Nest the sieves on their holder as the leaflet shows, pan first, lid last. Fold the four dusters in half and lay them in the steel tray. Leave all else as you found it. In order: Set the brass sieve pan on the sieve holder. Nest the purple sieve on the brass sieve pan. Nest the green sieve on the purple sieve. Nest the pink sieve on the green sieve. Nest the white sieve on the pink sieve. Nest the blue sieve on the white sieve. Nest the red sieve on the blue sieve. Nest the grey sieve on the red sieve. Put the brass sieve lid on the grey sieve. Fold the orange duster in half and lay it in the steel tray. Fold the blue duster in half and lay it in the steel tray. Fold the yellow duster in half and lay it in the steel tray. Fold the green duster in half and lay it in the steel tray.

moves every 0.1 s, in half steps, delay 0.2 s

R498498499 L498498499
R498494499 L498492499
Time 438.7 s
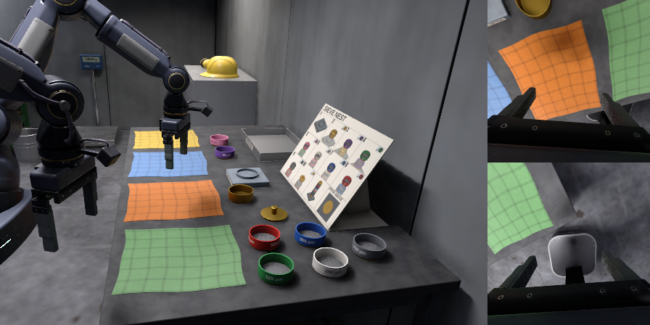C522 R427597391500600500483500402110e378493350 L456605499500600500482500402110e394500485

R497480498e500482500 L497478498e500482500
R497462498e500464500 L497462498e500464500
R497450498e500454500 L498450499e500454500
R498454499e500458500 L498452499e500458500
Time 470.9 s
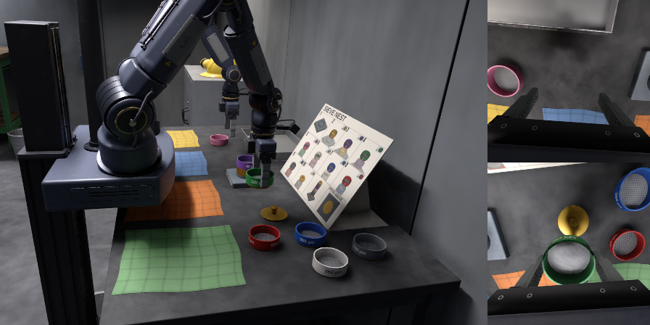C522 R515613496500600500522500403078e486490464 L489616613500600499521499402102e447493599

R490492594 L478506563
R488492592 L479506561
R488492592 L478506563
R488494592 L478510563
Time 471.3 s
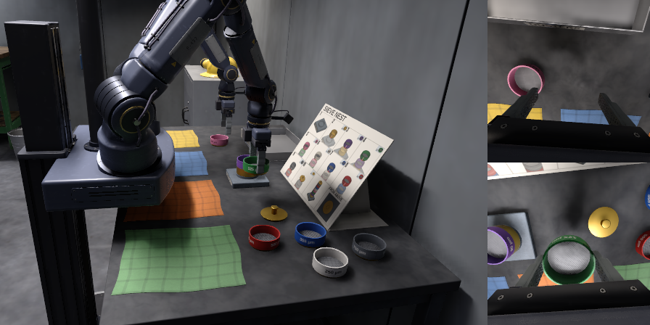C522 R513612516500600500522500403078e486492476 L485618626500600499521499402102e444496605

R490496592 L479514561
R488498592 L481522557
R489502588 L483528552
R489510578 L486534538
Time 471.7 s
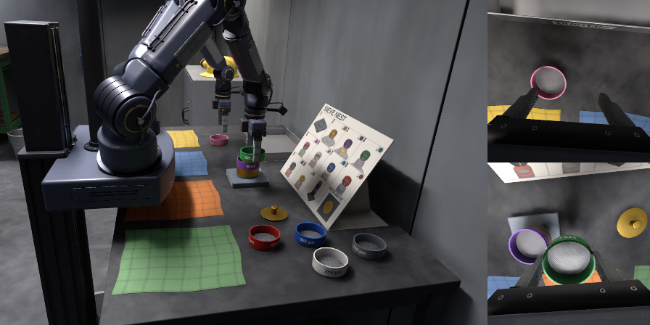C522 R511611536500600500522500403078e485497489 L481621639500600499521499402102e443501611

R493516560 L489534522
R494522538 L494530511
R498522518 L497520503
R499514506 L498510500
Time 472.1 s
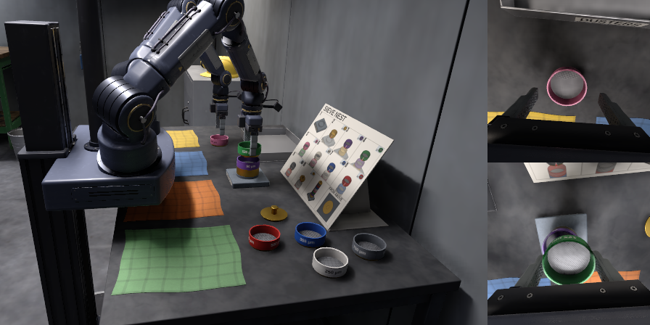C522 R509614551500600500522500403078e484503498 L478628647500600499522499402102e444507616

hold
hold
hold
hold
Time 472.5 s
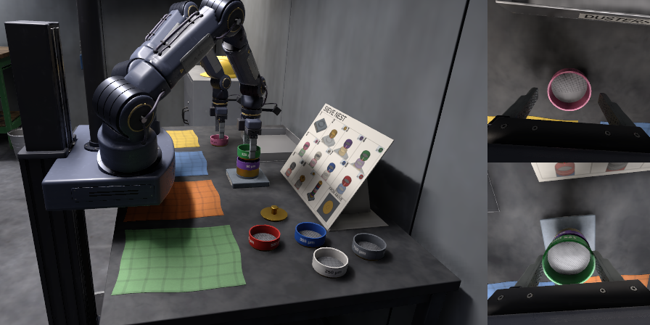C522 R509616553500600501522501403078e485504500 L478630647500600500522500402102e444508617

hold
R499498496 L501496496
R499498494 L501496494
hold
L498498498
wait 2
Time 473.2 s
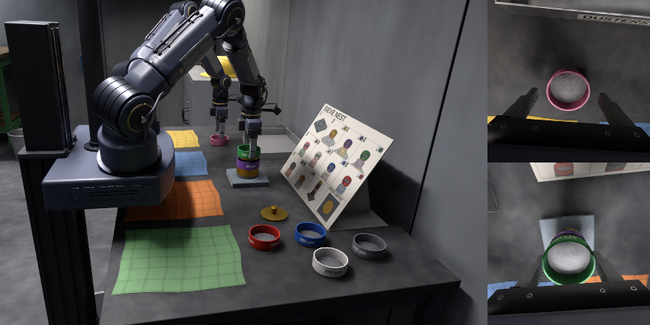C522 R509616552500600501522501403078e485504499 L479630647500600500521500402102e445507616

R496502499
R496506499
R497508497
R498506498
R498506498
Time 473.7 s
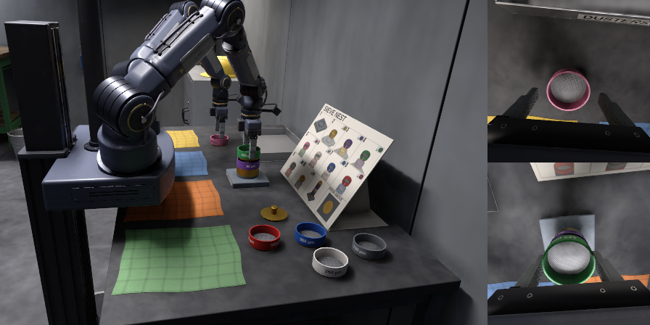C522 R509617552500600501522500403078e485505500 L479630647500600500522500402102e445507616

R498506498
R498506498
R498504498
R498504498
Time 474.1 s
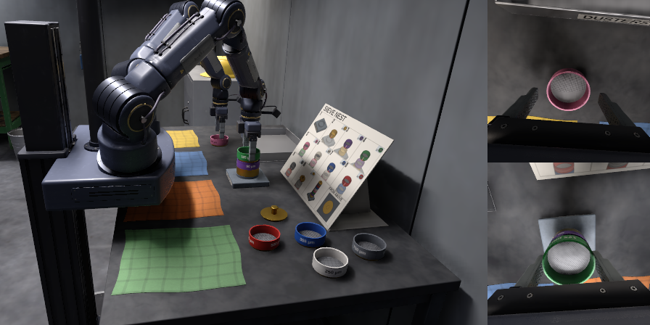C522 R509619552500600501522500403078e485506501 L479630647500600500521500402102e445507616

R498506498
R498506498
R498498498
hold
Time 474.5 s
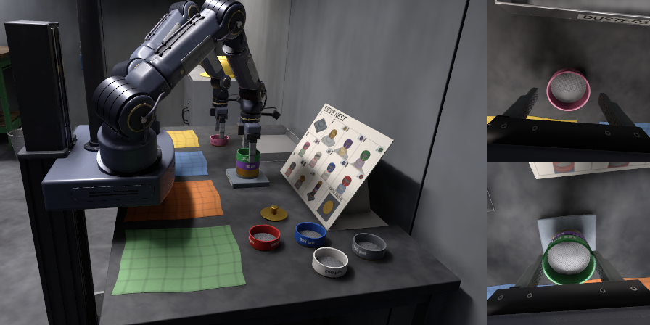C522 R509620552500600501522501403078e486506501 L479630647500600500522500402102e445507616

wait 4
R498498498500500500521
hold
hold
hold
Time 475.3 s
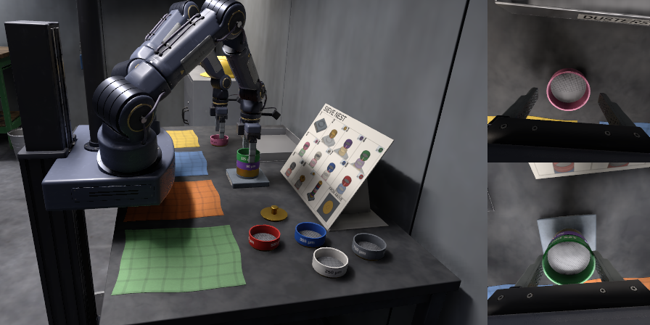C522 R509620552500600501522500403080e485506501 L479630647500600500522500402102e445507616

hold
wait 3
R498492498 L498504498
R498484498 L498510498
R498474500 L498516498
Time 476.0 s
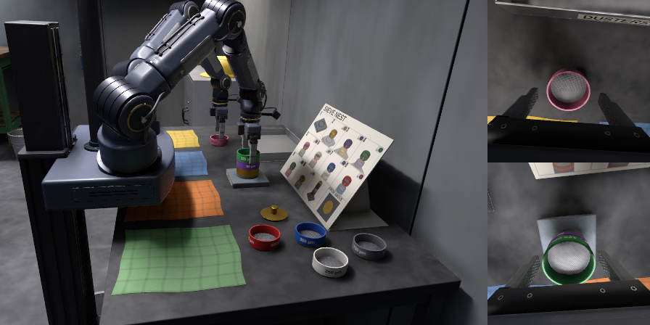C522 R509620552500600500522500403099e485506501 L479630647500600500521500402102e445508616

R498470500 L498522498
R498466498 L498526498
R498466498 L498524500
R498472498 L498518498
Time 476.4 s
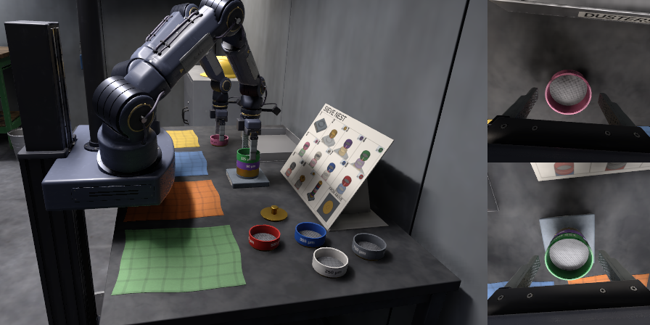C522 R509615552500600501522500403099e484503499 L479635647500600499522499402102e446511618

R500480498 L498514498
R500490498
R498496498
L500498498
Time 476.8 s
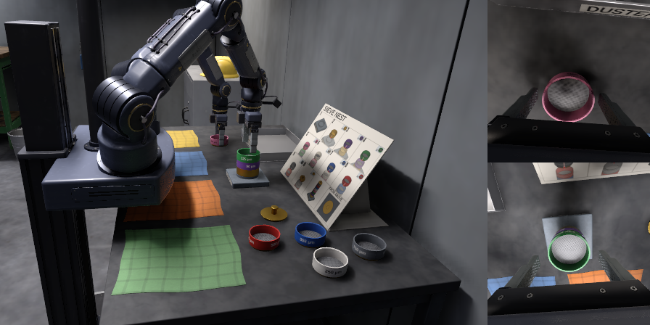C522 R509610552500600501523500403099e483501497 L479639647500600499522499402102e447513619

L500498498500500500460
L498498498500500500460
L498498498500500500460
R498498498
L498498498500500500468
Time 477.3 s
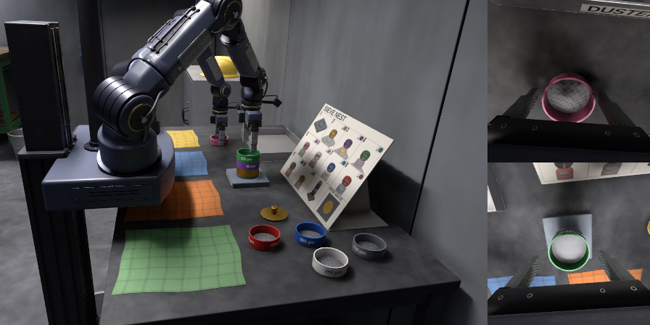C522 R509610552500600501522500403099e483501497 L479639647500600499522499402094e448513619

hold
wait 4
R503494486500500500503 L498486498
R508488471 L498472498
R516486454 L501454496
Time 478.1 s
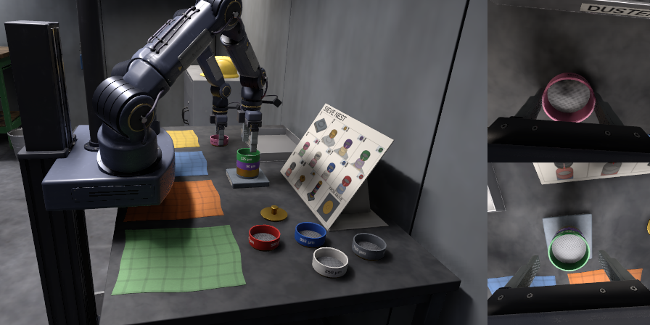C522 R509610552500600500522500403099e483500497 L479639647500600499522499402078e447513619

R519486441 L501442494
R527490422 L504432482
R532494409 L507426469
R536498401 L513432450
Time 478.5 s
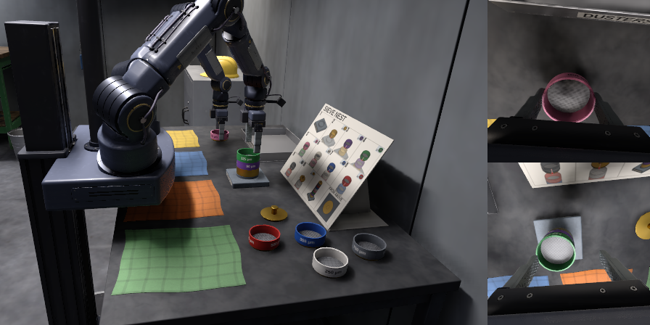C522 R513607542500600501522500403102e484496488 L479629646500600499522499402078e444505615

R535500403 L518446436
R535504403 L523462423
R535506403 L526474420
R535508405 L524480419
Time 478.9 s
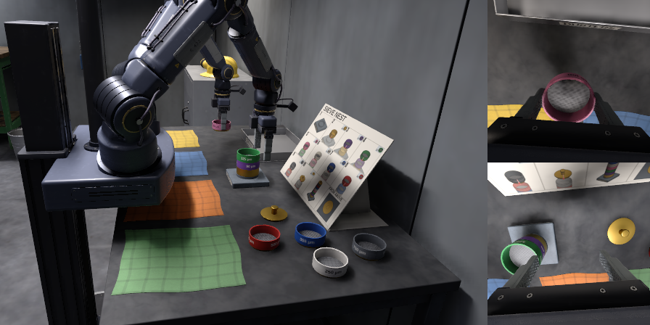C522 R520607523500600501522501403102e487493475 L482617635500600500522500402078e442496606

R533510403 L524480417
R533512403 L524480415
R533514403 L524480415
R535514403 L524480415
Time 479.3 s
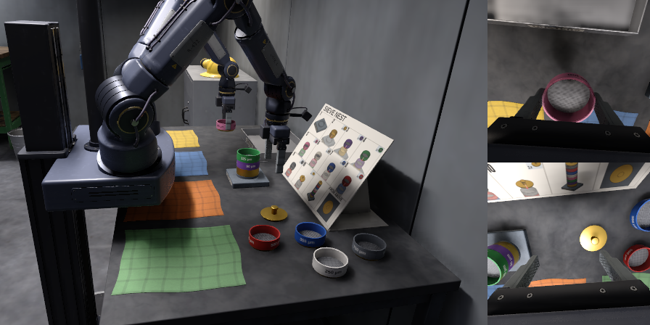C522 R528609503500600501523501403102e489493464 L488613619500600500522500402078e444491599

R535512405 L524482417
R534512407 L524482419
R535512405 L524480417
R533514405 L524482417
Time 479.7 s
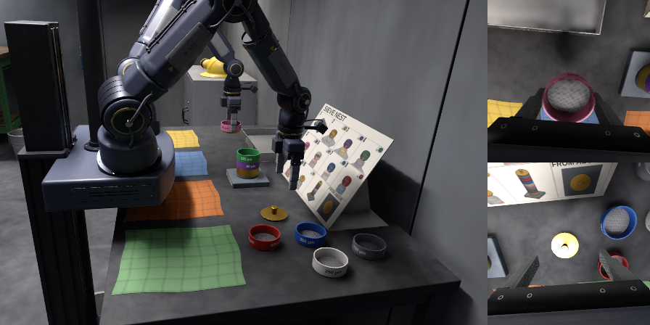C522 R536612483500600501522501403102e492495453 L493609601500600500522500402078e447488591

R533512405 L524484417
R535514405 L524486417
R534512407 L524486417
R534514407 L526490416
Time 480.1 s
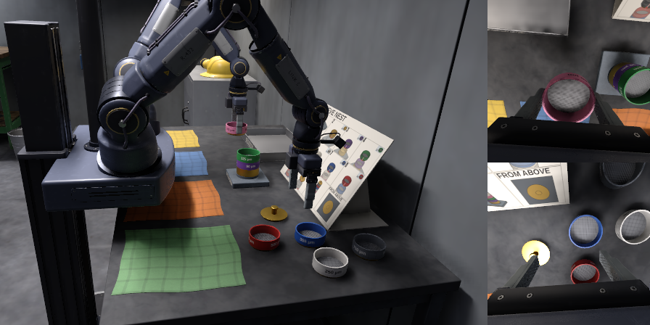C522 R543615463500600501523501403102e494499443 L499606584500600500522500402078e450486583

R532514409 L526494418
R532520411e513536452 L524498419
R531528413 L522502419
R525538430 L519510430
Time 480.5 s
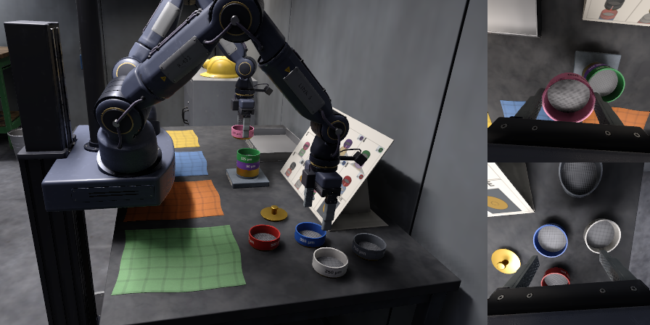C522 R551618444500600501522501403102e496505433 L504604567500600500522500402078e455486575

R517544450 L516516444
R507540475 L511522468
R502532490 L503522484
R500518498 L499514496
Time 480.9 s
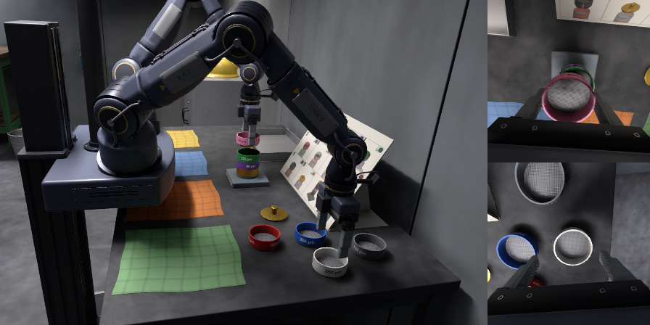C522 R556627430500600501522501403102e500514427 L509607553500600500522500402078e461489568

hold
hold
hold
hold
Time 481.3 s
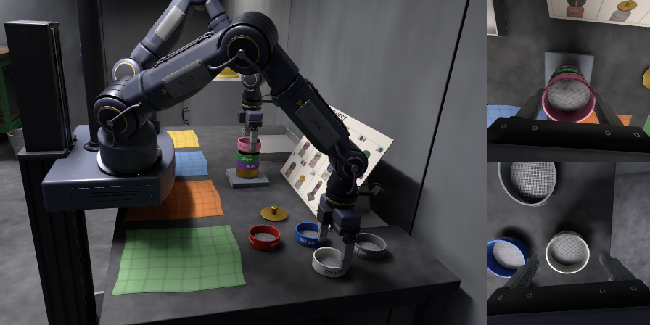C522 R556630430500600501522500403102e501516427 L509610552500600500522500402078e462490567

hold
R497496505 L497500503
hold
hold
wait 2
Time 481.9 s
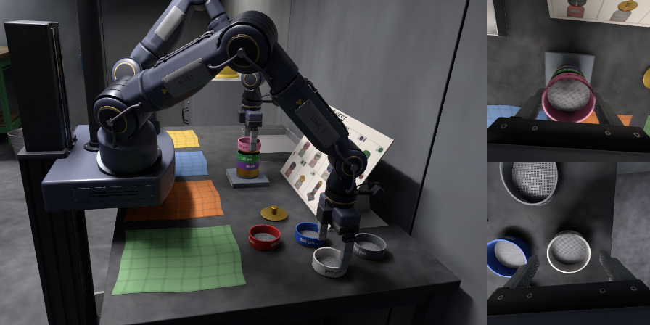C522 R556630430500600501522500403102e501515427 L509610552500600500522500402078e462490568

L496502501
L496506501
L496508501
L496506501
L498506502
L498506502
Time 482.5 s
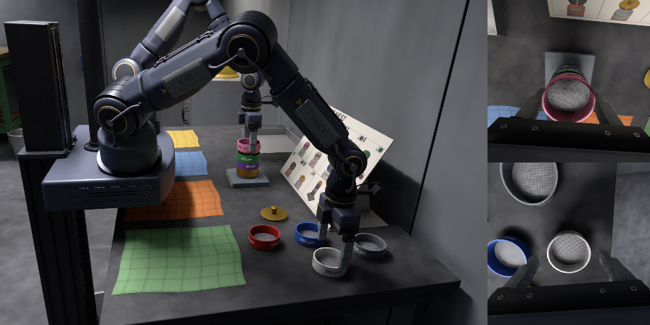C522 R556630430500600501522500403102e501515427 L509611552500600500521500402078e463490567

L498506502
L498504502
L498504502
L498506502
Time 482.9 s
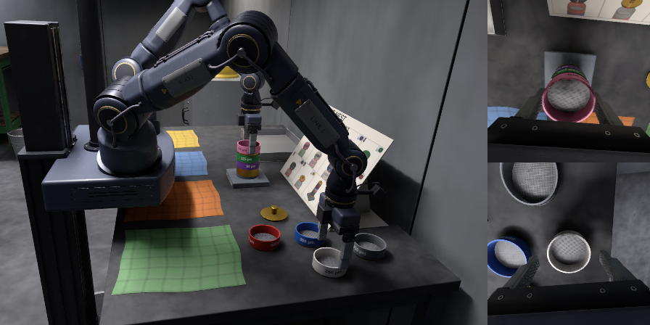C522 R556630430500600501522501403102e501515427 L509613552500600500522500402078e464491567

L498506502
L498506502
L498508502
L498498502
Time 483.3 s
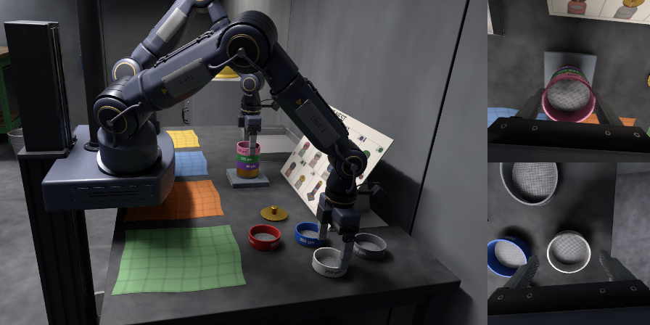C522 R556630430500600501522501403102e501515427 L509614552500600500522500402078e465491567

hold
hold
hold
hold
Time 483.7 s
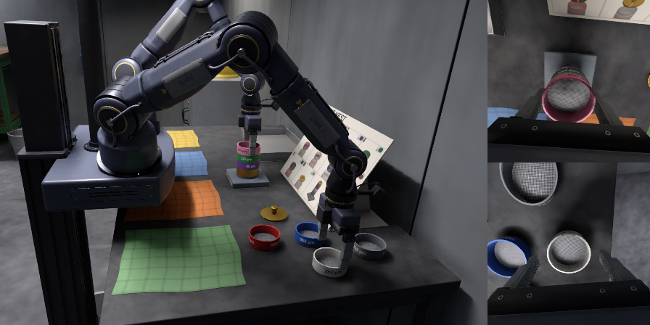C522 R556630430500600501522501403102e501515427 L509614552500600500522500402078e465491567

hold
L498500500500500500521
hold
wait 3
L498498502
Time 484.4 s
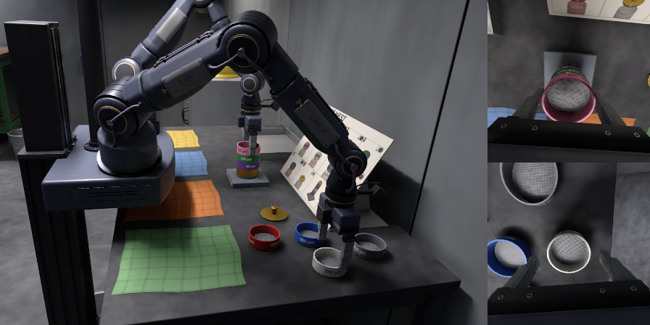C522 R556630430500600501522501403102e501515427 L509614552500600500522500402097e465491567

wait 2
L498498502
R498504502 L498492502
R498510502 L498484502
R498518500 L498476502
R500522500 L500468502
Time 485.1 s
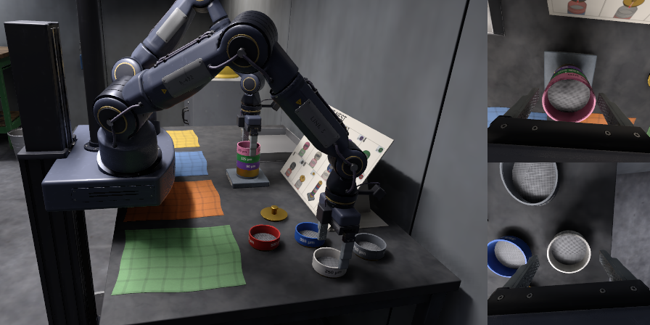C522 R556631430500600501522501403102e501516427 L509613552500600500522500402099e464491567

R500524500 L500466502
R498524502 L498466500
R498520502 L498472502
R500514502 L498480502
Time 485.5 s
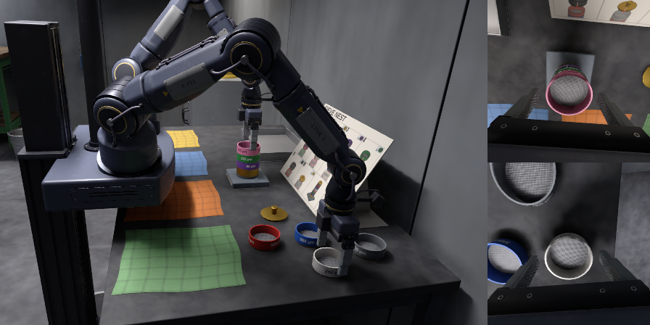C522 R556636430500600501522501403102e503520427 L509607552500600500522500402099e460488568

L498490502
hold
L498498502
R498498502500500500460
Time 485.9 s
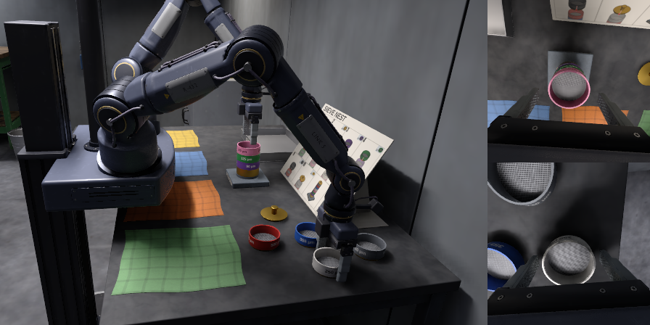C522 R556639430500600501522500403102e504521428 L509603552500600500522500402099e458487569

R498498502500500500460
R498498502500500500460
hold
R498498500500500500462
hold
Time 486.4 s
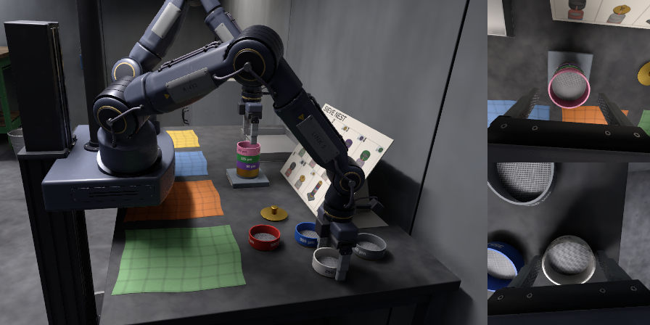C522 R556639430500600501522501403078e504521428 L509603552500600500522500402099e458486569

hold
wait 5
R498484502 L497496505
R498470502 L493494513
R497452503 L489490522
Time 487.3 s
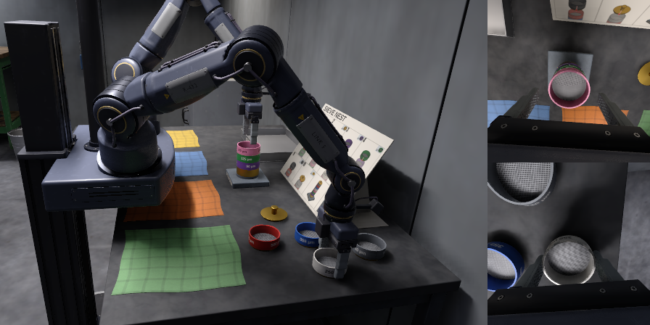C522 R556638430500600501522501403078e504521427 L509603553500600500522500402099e458486569

R496440507 L486488528
R491424521 L485486533500506498500
R484420537 L481484539500514498500
R475434558 L479482540500522500500
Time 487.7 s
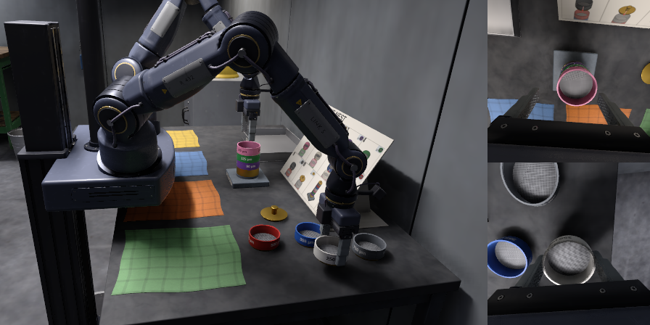C522 R556626432500600501522501403078e500512428 L506601558500600500520500402099e454485572

R469450575 L479484542500528500500
R467466585 L479486542500532500500
R467476587 L477488542500532500500
R465480587 L477490540500532500500
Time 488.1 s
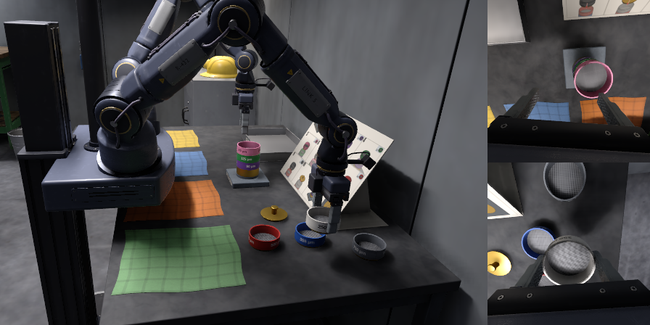C522 R550615446500600500522500403078e494502435 L502598566500600500501500400099e448483578

R464480588 L475492540500532500460
R464478588 L473494539500530500460
R464478590 L471494541500532500460
R465480587 L473494539500532500500
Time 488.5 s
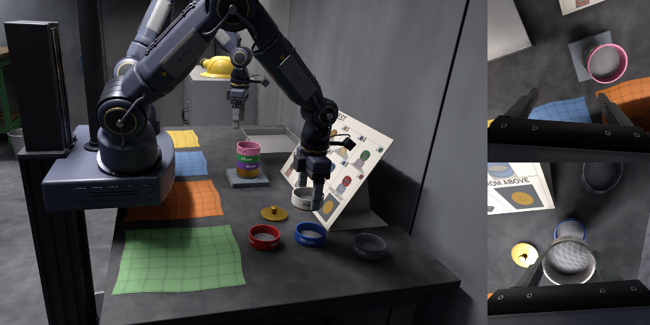C522 R543611465500600500522500403078e492497444 L497596575500600499478499402099e442482584

R464480588 L473494539502532500460
R465480587 L473494539502530500469
R465480587 L473494539500530500500
R464480588 L473494539500532500500
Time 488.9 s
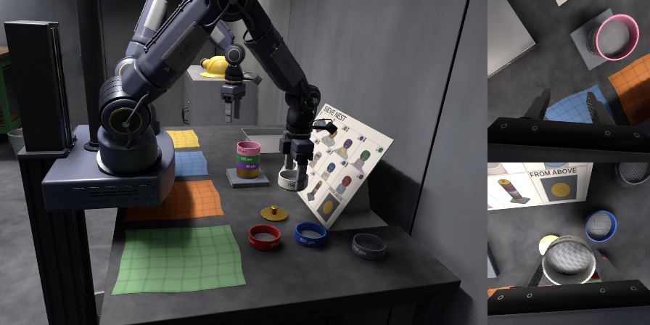C522 R536607483500600500522500403078e489493453 L492595583500600500456500410046e436481587

R463480588 L471496539500532500500
R465480587 L473496539500532500500
R465480585 L474494537500532500500
R465480587e493498541 L474494537500532500500
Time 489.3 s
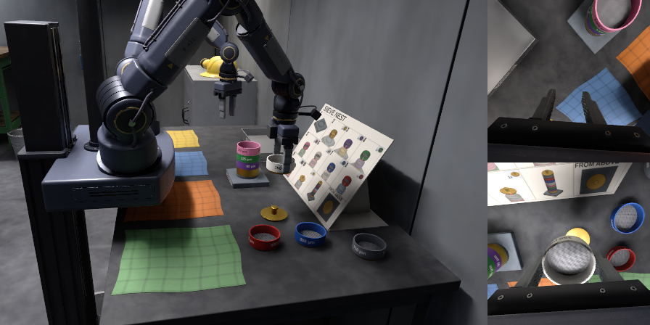C522 R529604502500600500522500403078e487491462 L487594592500600499437499423044e430481590

R465480587e493502543 L473494539500532500500
R467482587e492504547 L473494539502532498500
R465484587e491504549 L474494537502532498500
R464488588 L472494537500532500500
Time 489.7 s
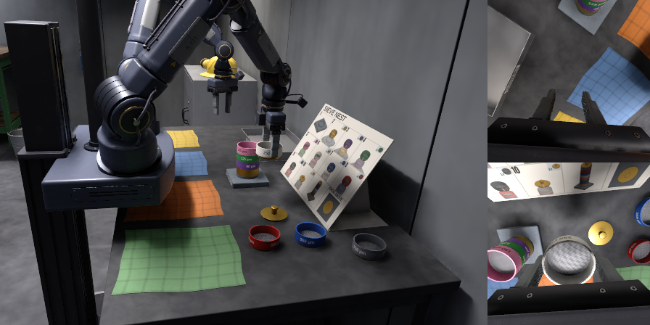C522 R522600520500600500522500403078e485491472 L481593600500600499421500439044e425481591

R465492587 L474494537500530500500
R464496588 L473494539500532500500
R465500585 L474494537502532500500
R470508573 L477494532502528500500
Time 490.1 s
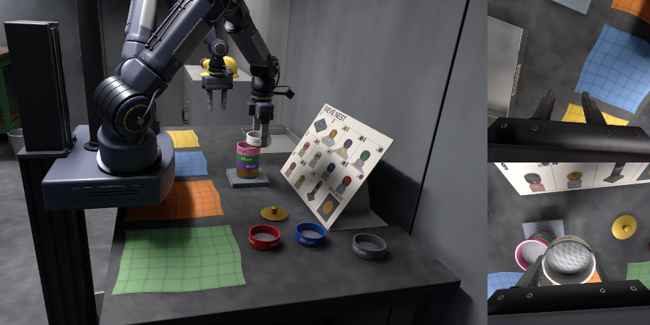C522 R514598539500600500522500403078e483493484 L476592608500600499409500459044e421480592

R475516558 L480496526500522500500
R484522535 L484496519500516500500
R490524518 L489496512500512500500
R495514505 L495496505
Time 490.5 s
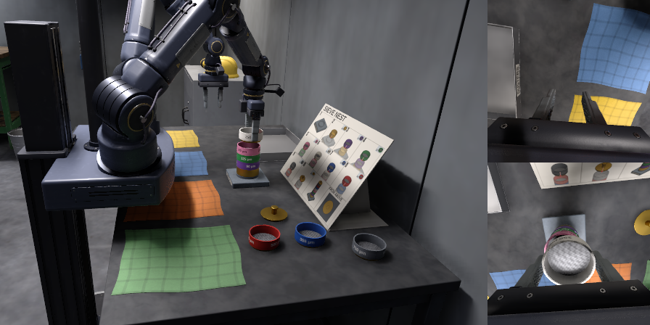C522 R509602552500600500522500403078e482497494 L472592614500600499403500475044e418480592

L498498500500502500500
L498498498
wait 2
L498498498
R499498496 L499498496
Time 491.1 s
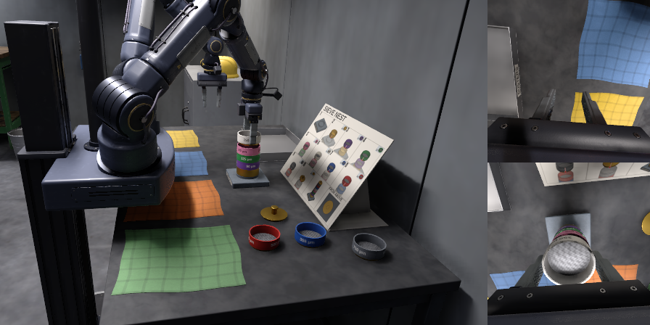C522 R509604553500600500522500403078e482498495 L471592615500600499402500478044e418480592

R499498494 L499498494
hold
hold
hold
hold
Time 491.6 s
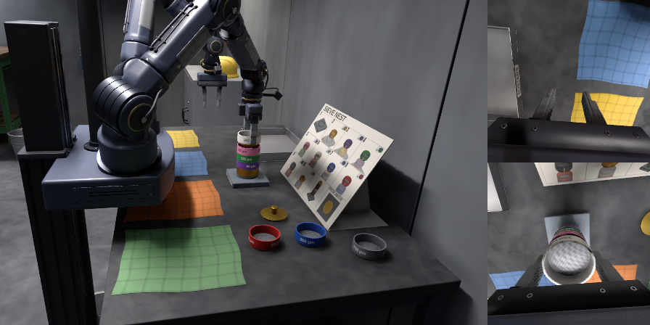C522 R509604552500600500522500403078e482498495 L471592615500600499403500478044e418480592

R500502498
R500506498
R498508498
R498506498
R498506498
R498506498
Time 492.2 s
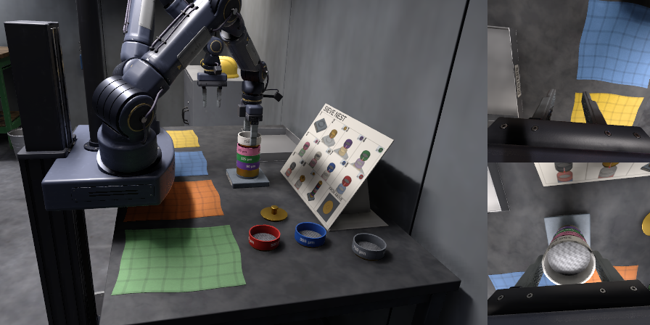C522 R509605552500600500522500403078e483499495 L471592615500600499403500478044e418480592

R498506498
R498504498
R498504498
R498504498
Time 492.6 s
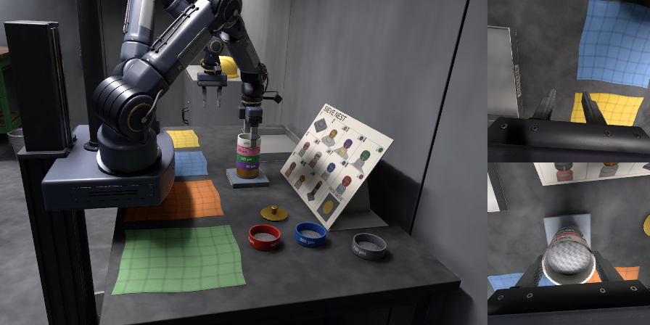C522 R509607552500600500522500403078e483500496 L471592615500600499403500478044e418480592

R498506498
R498508498
R498498498
hold
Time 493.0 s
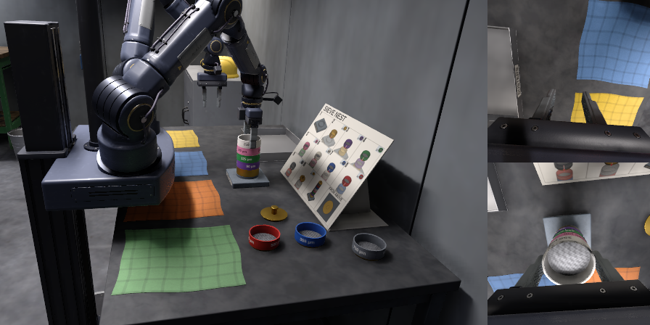C522 R509607552500600500522500403078e483500496 L471592615500600499403500478044e418480592

hold
hold
hold
hold
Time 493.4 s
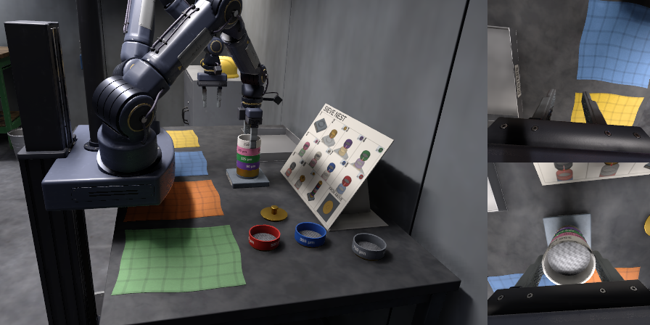C522 R509607552500600500522500403078e483500496 L471592615500600499403500478044e418480592

R498498498500500500523
hold
hold
hold
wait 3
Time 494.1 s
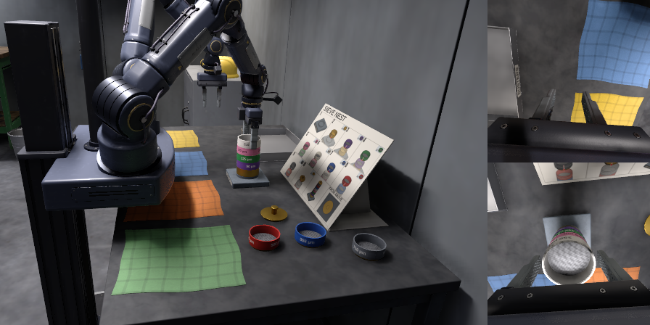C522 R509607552500600500522500403101e483500496 L471592615500600499403500478044e418480592

hold
R498486498
R498470498
R499450496
R502440490
R514438464
